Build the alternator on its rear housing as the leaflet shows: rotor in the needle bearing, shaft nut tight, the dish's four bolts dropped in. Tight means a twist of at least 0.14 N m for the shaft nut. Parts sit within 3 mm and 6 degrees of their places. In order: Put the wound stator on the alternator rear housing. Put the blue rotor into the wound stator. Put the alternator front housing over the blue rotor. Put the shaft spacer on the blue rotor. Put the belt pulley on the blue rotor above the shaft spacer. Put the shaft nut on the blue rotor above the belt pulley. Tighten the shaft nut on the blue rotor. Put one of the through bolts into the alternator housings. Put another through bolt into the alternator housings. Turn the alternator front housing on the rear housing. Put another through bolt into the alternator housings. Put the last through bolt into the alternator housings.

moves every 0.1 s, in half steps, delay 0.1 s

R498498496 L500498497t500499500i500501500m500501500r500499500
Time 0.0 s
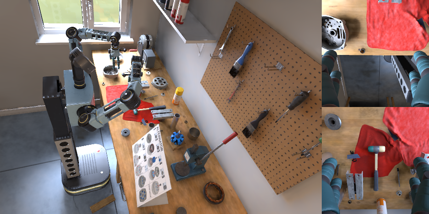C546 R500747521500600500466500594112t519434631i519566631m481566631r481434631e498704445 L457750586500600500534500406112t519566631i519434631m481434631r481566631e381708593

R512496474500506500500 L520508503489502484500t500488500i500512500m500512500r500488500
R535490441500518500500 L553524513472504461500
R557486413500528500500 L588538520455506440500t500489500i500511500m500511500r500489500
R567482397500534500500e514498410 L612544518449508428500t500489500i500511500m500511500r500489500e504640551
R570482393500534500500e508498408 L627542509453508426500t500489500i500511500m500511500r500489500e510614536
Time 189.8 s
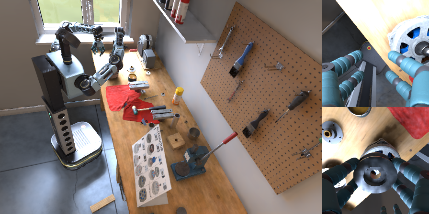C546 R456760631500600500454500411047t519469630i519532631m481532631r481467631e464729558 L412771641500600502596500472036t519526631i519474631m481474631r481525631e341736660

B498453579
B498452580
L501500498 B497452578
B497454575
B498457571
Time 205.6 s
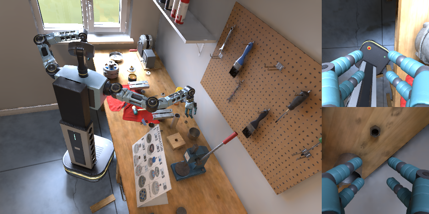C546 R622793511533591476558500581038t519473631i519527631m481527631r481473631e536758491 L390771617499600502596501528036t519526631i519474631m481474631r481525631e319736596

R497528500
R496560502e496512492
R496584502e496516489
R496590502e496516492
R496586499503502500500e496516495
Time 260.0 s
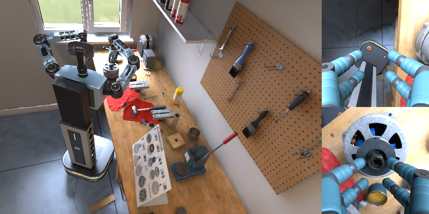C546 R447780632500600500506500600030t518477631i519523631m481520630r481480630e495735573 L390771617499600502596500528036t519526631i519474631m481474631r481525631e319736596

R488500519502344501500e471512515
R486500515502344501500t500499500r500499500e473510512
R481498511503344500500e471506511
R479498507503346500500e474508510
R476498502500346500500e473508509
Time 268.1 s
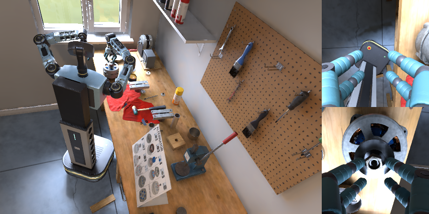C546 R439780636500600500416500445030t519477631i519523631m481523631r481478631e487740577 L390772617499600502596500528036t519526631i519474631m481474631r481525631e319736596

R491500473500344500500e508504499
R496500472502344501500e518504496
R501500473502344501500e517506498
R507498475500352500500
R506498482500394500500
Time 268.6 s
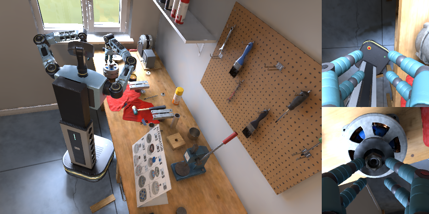C546 R437780632500600500512500401030t519477631i519523631m481523631r481478631e489741577 L390771617499600502596500528036t519526631i519474631m481474631r481525631e319736596

R506498489500442500500
hold
hold
hold
hold
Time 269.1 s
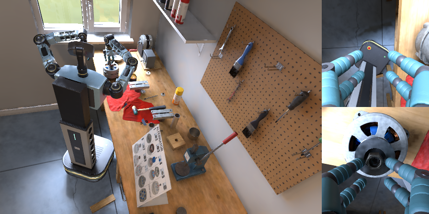C546 R438780630500600500556500417030t519477631i519523631m481523631r481478631e491742577 L390772617499600502596500528036t519526631i519474631m481474631r481525631e319736596

Rt500504500i500496500m500495500r500505500
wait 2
Rt500503499i500495498m500494498r500506498
Rt500510497i500483494m500484494r500516494
Rt500512496i500482493m500483493r500517493
R500498500500526500500t500512496i500482494m500486494
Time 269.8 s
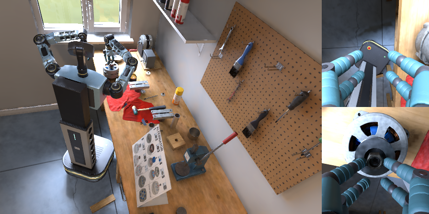C546 R438780630500600500556500417023t519480631i519519630m481514630r481486629e491742577 L390772617499600502596500528036t519526631i519474631m481474631r481525631e319736596

R497498508500572500500t500510497i500487496m500497499r500503499
R496498515500616500500t500508498i500490497m500500501r500499501e478492506
R500500520500642500500t500507498e479490504
R504500521500652500500t500508498i500490497m500499500e480488503
R510500520500656500500r500501500
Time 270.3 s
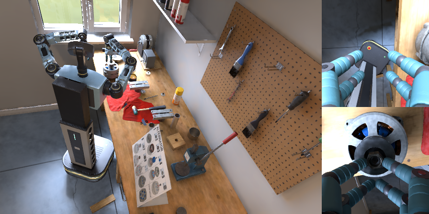C546 R437780632500600499507499400021t518481630i519518630m481507628r481493627e488741577 L389772618499600502596500528036t519526631i519474631m481474631r481525631e319736596

R515500517500658500500
R520500513500658500500
R524500508500656500500e499494502
R525498504500656500500t501507498i500491498m500500499r500500499e505492496
R526498502500656500500i500493498m500502500r500499500e508490496
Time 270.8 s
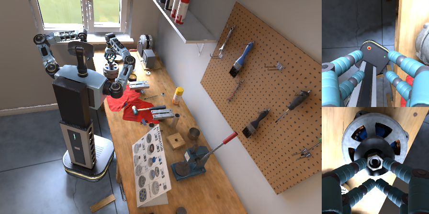C546 R440781637500600500414499449020t518481631i519517630m481507628r481493628e487740577 L390772618499600502596500528036t519526631i519474631m481474631r481525631e319736596

R525498497500656500500t500504499i500495498m500503501r500497501
R526500492500656500500t500503500i500495499m500504502r500496502
R524500486500656500500t500503499
R522500482500656500500e525494491
R517500478500656500500i500495499e524488488
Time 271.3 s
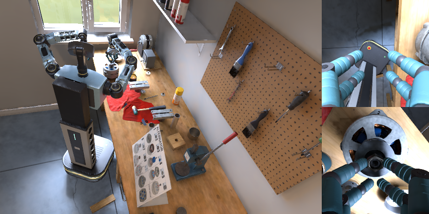C546 R445780637500600500416500554020t518482631i519518631m481510629r481489629e491738576 L390772617499600502596500528036t519526631i519474631m481474631r481525631e319736596

R512500474498656499500t500502500i500496499m500502501r500498501e519484489
R506498472499656502500r500498500e519486489
R501498473499656502500m500501500r500499500e516486489
R498500473499654502500m500501500r500499500e512486491
R492500474500654500500t500501499i499497499m500502500r500498500e505484494
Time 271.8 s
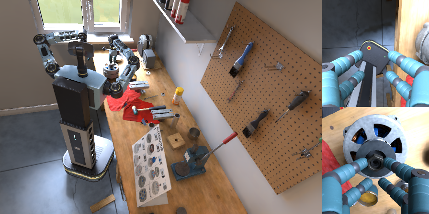C546 R446781632500600500511500599021t518482631i519519631m481512630r481487630e495736573 L390772617499600502596500528036t519526631i519474631m481474631r481525631e319736596

R487500477500656500500i499498499e499484494
R482498481500656500500t500500499m500503501r500497501e492484497
R478498486499656502500t500502500i499495499m500499500r500501500e487482497
R477498490499656502500t500506499i499489497m500494498r500507498e482482501
R476498494500656500500t500509497i499484494m500488495r500512495e476480502
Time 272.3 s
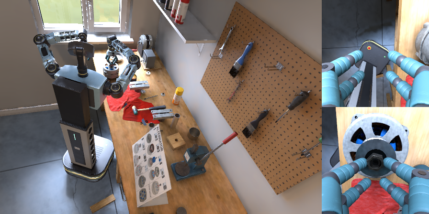C546 R444781628500600500594500535022t518481630i519519631m481515630r481485630e496732572 L390772617499600502596500528036t519526631i519474631m481474631r481525631e319736596

R481498498500630500500i499485494r500510496
R488498499500582500500t500506498i499489496m500496499r500503499
R494498498t500504499i499492497m500503501r500497501
Rt500503499i499494498m500504502r500496502
Rt500502500i499495499m500505502r500495502
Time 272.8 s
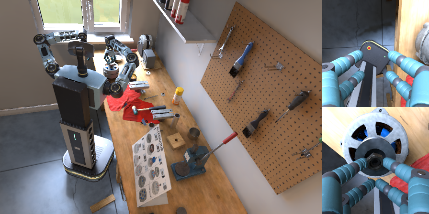C546 R440781628500600500591500458020t518482630i519518631m481507628r481492627e492729572 L390772618499600502596500528036t519526631i519474631m481474631r481525631e319736596

Ri499495499
R501498496500492500500t500502500i499496499r500498501
R509498495500452500500t500501499i500499499m500499499r500501499
R516500492500404500500t500499500i500501500m500499499r500501499
R524500496500368500500t500497499i500503499m500501499r500499499e518518499
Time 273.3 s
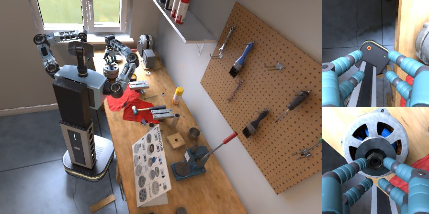C546 R441781628500600500595500470022t518481631i519519631m481511629r481489629e493729572 L390772617499600502596500528036t519526631i519474631m481474631r481525631e319736596

R526500500500352500500t500495500i500504500m500503500r500497500e517520501
R525498507502346501500e513520503
R523500510502344501500t500499500e509520505
R519500515502344501500t500501500m500503500r500497500e502520507
R515500517500344500500t500501500i500499500m500507501r500494501e494518508
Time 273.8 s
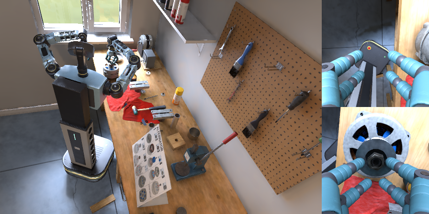C546 R445781629499600500574500568030t518477631i519523631m481513629r481486629e496733572 L390772617499600502596500528036t519526631i519474631m481474631r481525631e319736596

R510498520500344500500i500499500m500508502r500493502e487518510
R504498521501344498500t500499501m500507502r500493502e484518511
R498500522503344500500i500501500e479516514
R495500519503344500500i500501500e476512514
R489500517500344500500e472512514
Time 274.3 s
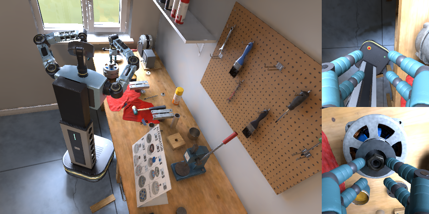C546 R446781634500600500472500596030t518477631i519523631m481522631r481479631e494737574 L390772617499600502596500528036t519526631i519474631m481474631r481525631e319736596

R485498516500346500500m500501500e470514512
R481498511500344500500r500499500e471512511
R479500507502344501500e474510510
R476500502502344501500e477508507
R477500497503344500500e478504508
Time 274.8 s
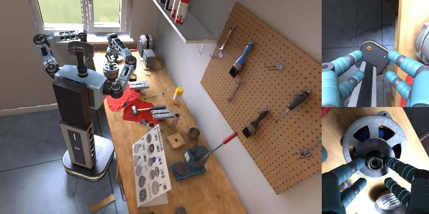C546 R443781637499600499402500518030t518477631i519524631m481523631r481477631e489739577 L390772617499600502596500528036t519526631i519474631m481474631r481525631e319736596

R477498490503344500500
R480498487503346500500
R482498481500346500500
R487500477500344500500e502506501
R492500474500344500500e507502501
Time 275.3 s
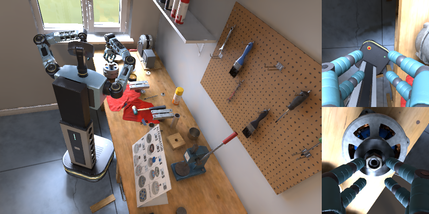C546 R438781635500600500439500421030t518477631i519524631m481523631r481477631e487740578 L390772617499600502596500528036t519526631i519474631m481474631r481525631e319736596

R498500473500344500500
R502498471500346500500
R505498474500352500500
R506498482502394501500
R506500489500440500500
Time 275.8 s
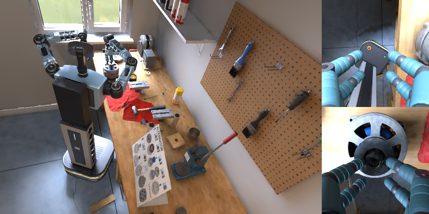C546 R438781631500600500542500409031t518477631i519524631m481523631r481477631e490742577 L390771617499600502596500528036t519526631i519474631m481474631r481525631e319736596

hold
R501500496500494500500
hold
hold
hold
Rt500506499i500495500m500496500r500504500
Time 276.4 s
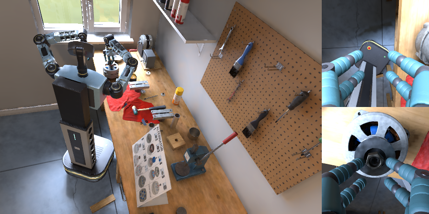C546 R438781630500600500556500417031t518477631i519524631m481523631r481477631e491743577 L390772617499600502596500528036t519526631i519474631m481474631r481525631e319736596

R501498498
Rt500505500i500495500m500496500r500504500
Rt500502499i500497499m500498499
R502498497t500508497i500487495m500488496r500512496
Rt500515494i500478490m500479491r500521491
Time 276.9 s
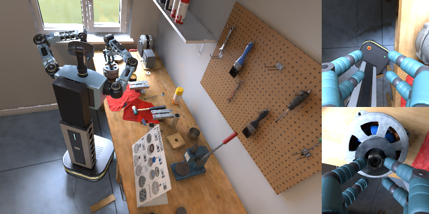C546 R438781630500600500556500417023t518480631i519520631m481519630r481481631e491743577 L390772617499600502596500528036t519526631i519474631m481474631r481525631e319736596

R502498501500526500500t500515494i500477490m500480491r500520491e496494499
R498498509500574500500t500516494i500478491m500486494
R496498515500618500500t500513496i500481493m500494498r500506498
R498498519500642500500t501511496i500484494m500497499r500503499e476488504
R503498520500652500500t501510497i500485495m500498500r500502500
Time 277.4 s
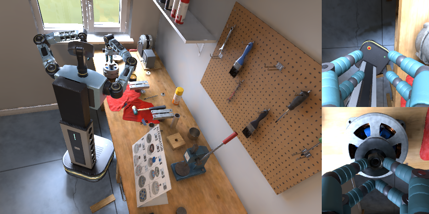C546 R437781632500600500517500402019t518483630i519518630m481506626r481494626e489742577 L390772617499600502596500528036t519526631i519474631m481474631r481525631e319736596

R508498519500654500500t501508498i500487496m500500501r500500501
R514498518500656500500t500507498i500489497m500502501r500498501
R519498515500656500500t500506498i500491497m500503501r500497501e494496501
R521498512500656500500t500505499i500493498m500505502r500495502e498492499
R524498506500656500500t500504500i500495499m500506502r500494502e505490496
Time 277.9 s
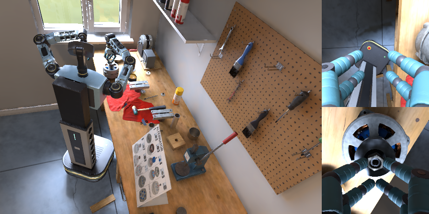C546 R439781637500600500420499440020t518482631i519518631m481508628r481491628e487741578 L390771617499600502596500528036t519526631i519474631m481474631r481525631e319736596

R524498501500656500500t500503500i500496499e508490496
R525498497500656500500t500503499m500504501r500496501
R525498491500656500500t500502499i500497499m500504501r500496501
R524500486500656500500i500498499
R522498482500656500500e525492491
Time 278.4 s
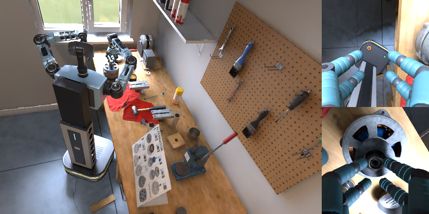C546 R444781637500600500410500544021t518482631i519519631m481515630r481485630e489739576 L390772617499600502596500528036t519526631i519474631m481474631r481525631e319736596

R517500478500656500500t500504499i500495499m500499500r500502500e523488490
R512498474499656502500t500506498i500492497m500495498r500505498e520484490
R506498472499656502500i500490497m500494498r500506498e517486491
R501498473499656502500t500506498e515488491
R496498472499656502500i500492498m500498500r500502500e512486491
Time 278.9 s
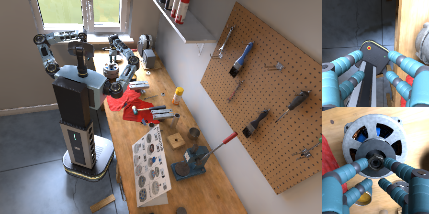C546 R447781633500600500499500600020t518483631i519519631m481512629r481488629e495736574 L390772617499600502596500528036t519526631i519474631m481474631r481525631e319736596

R491498475500656500500t500504499m500501501r500499501e505486494
R487498477500654500500i500494498m500502501r500498501e499484494
R483498482498656499500t501503500i500495499m500503501r500496501e492484497
R479498484499656502500t501502499i500496499m500504501r500496501e490482497
R477498490499656502500i500497499m500504501r500496501e482482501
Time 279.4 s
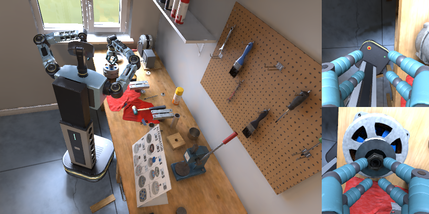C546 R444781629500600500589500546021t518482631i519519631m481512629r481487629e496733572 L390771617499600502596500528036t519526631i519474631m481474631r481525631e319736596

R476498494500656500500t500502499r500497501e477482500
R481498498500630500500i500496499r500499500e478486503
R487498500500582500500t500505499i500492498m500496499r500504499
Rt500507498i500490497m500494498r500506498
Ri500489497m500494498r500506498
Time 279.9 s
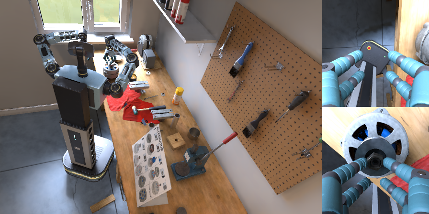C546 R440781628500600500592500460021t519482631i519519631m481514630r481486630e493730572 L390772617499600502596500528036t519526631i519474631m481474631r481525631e319736596

Ri500491497m500497499r500503499
Rt500505499i500493498m500501501r500499501
R502498497500492500500t500503499i500496499m500502501r500498501
R509498495500452500500t500501500i500498500m500501500r500499500
R518498493502404501500t500499500i500501500
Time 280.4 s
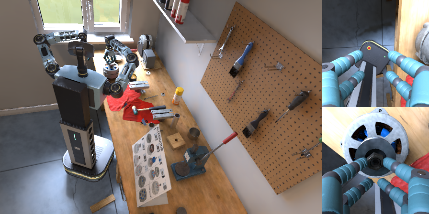C546 R440781629500600499592500460021t519482631i519519631m481511629r481488629e492730572 L390772617499600502596500528036t519526631i519474631m481474631r481525631e319736596

R522500494502368501500t500497500i500503500m500502500r500498500e520516500
R526500500502352501500t500495500i500505500m500505500r500495500e517516501
R525500504500346500500m500504500e512518501
R523500510500344500500m500503500r500497500e508522503
R519498515500344500500i500501499m500503500r500497500e499520507
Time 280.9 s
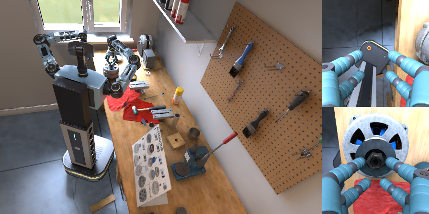C546 R444781629500600500587500550030t519477631i519524632m481515629r481484629e496732572 L390772617499600502596500528036t519526631i519474631m481474631r481525631e319736596

R515500517500344500500i500499500m500505501r500496501e497522508
R511498519502344501500m500505502r500495502e489516511
R504500521502344501500i500499500m500505502r500495502e483516512
R498498522502346501500m500504501e477514513
R494500521501346498500e476516512
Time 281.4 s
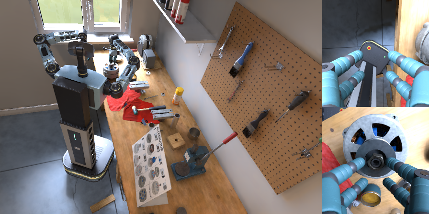C546 R447781633499600500494500600030t519477631i519523631m481520631r481479631e495736574 L390772617499600502596500528036t519526631i519474631m481474631r481525631e319736596

R488500519503344500500r500498500e472512514
R485500516503344500500e472512514
R481500511502344501500e473512512
R479498507500344500500e473510509
R477500500501344498500e475508509
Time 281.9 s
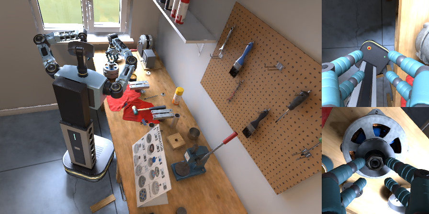C546 R444781637499600500408499540030t519477631i519523631m481523631r481477631e490739576 L390771617499600502596500528036t519526631i519474631m481474631r481525631e319736596

R477498497503344500500e479506507
R477498490502346501500e485504506
R480498487500346500500e490506503
R483500482500346500500e496506502
R487500477500344500500e502508501
